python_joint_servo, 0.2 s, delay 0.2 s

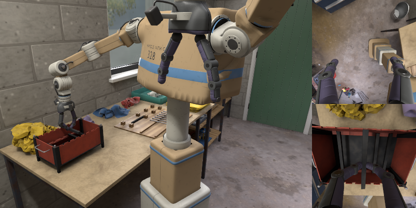R joints 50 56 -68 78 -72 -18 -95, 349 -449 158, 0 0 -100, -94 -34 0, 4, tips 0 -10 145, 0 11 146. L joints 157 42 -135 110 -84 44 -129, 321 360 560, 0 0 -100, 0 -100 0, 126, tips 0 75 146, 0 -74 147. Torso joints 724. Base. Camera 621 668 672, -56 -76 -34, -80 59 1
right.servo_j([0.871, 0.985, -1.195, 1.362, -1.265, -0.307, -1.657])
right.gripper.move(0.004)
right.move_thumb(0.000, -0.010, 0.145)
right.move_index(0.000, 0.011, 0.146)
left.servo_j([2.748, 0.736, -2.353, 1.925, -1.460, 0.775, -2.249])
left.gripper.move(0.126)
left.move_thumb(0.000, 0.075, 0.146)
left.move_index(0.000, -0.074, 0.147)
torso.move(0.724)
base.move(0.000, 0.000, 0.000)

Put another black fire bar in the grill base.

right.servo_j([0.803, 0.900, -1.241, 1.196, -1.113, -0.314, -1.767])
right.gripper.move(0.000)
right.move_thumb(0.000, 0.025, 0.121)
right.move_index(0.000, -0.040, 0.099)
